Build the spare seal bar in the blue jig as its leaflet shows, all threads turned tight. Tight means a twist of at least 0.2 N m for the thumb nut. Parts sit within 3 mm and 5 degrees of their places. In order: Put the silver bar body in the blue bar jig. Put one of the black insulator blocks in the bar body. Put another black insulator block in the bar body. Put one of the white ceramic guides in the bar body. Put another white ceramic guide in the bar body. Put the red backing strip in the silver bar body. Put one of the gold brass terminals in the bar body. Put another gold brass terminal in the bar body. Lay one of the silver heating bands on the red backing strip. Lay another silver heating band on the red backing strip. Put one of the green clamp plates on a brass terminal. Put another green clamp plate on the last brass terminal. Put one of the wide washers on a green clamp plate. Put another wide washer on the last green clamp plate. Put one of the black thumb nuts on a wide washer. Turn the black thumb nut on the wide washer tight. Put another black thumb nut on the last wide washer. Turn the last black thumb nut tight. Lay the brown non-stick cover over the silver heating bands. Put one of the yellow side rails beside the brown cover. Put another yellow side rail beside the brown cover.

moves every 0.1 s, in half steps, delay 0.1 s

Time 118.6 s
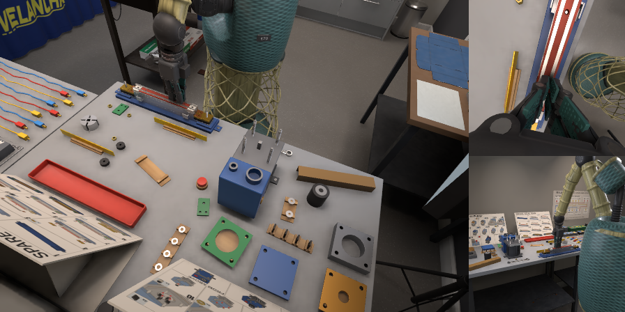C552 R461651431500600500540500592005e490492488

hold
R500500500500500500510
R500500500500500500504
R502494500500500500530
R503474488500496500500
R506450472500490500500
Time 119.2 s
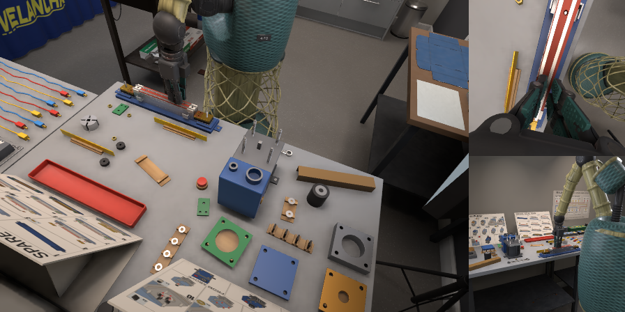C552 R462651431500600500540500592016e490491489

R511448437500474500500
R518464403500456500500
R522486383500440500500
R524498380500428500500
R528502382500420500500e437530433
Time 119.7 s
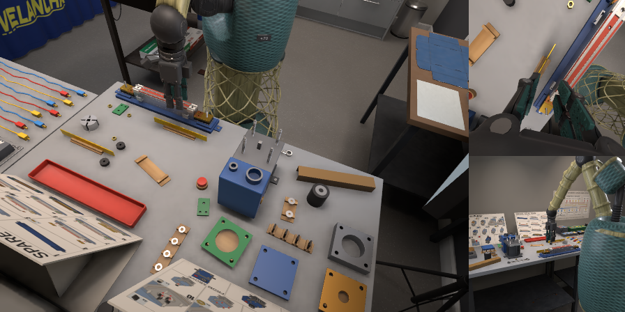C552 R465641411500600500509500600036e489492487

R532506382498416500500
R534512382498412498500
R536514383500410498500
R540514383498412500500
R542518385498414498500
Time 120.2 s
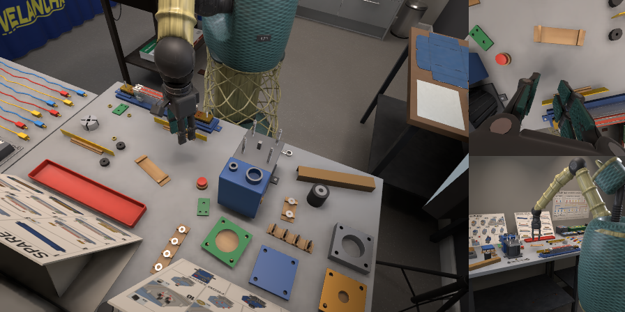C552 R473642379500600501435499576036e473503467

R545524389498418498500
R543530391498426498500
R545540397498438500500
R544550409498452500500e494580425
R536552433498470500500e501570440
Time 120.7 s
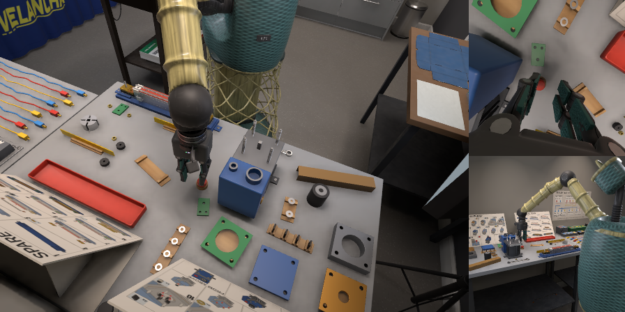C552 R485649349500600501401499514036e465522445

R524546456498486498500e510550459
R512528479e508526479
R506508495e502506494
Re502502498
hold
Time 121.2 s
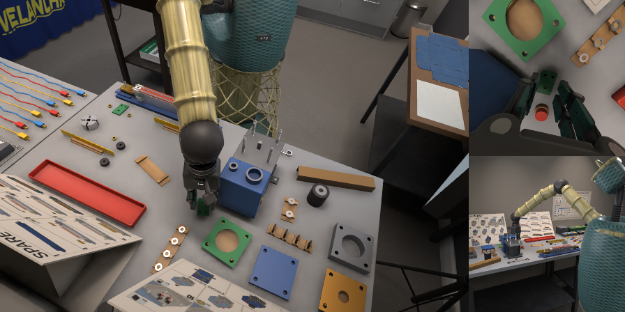C552 R490658338500600500400500500036e466534435

R502504500498500502503
R496504506
R489504513500500500515
R491504517
R497504516
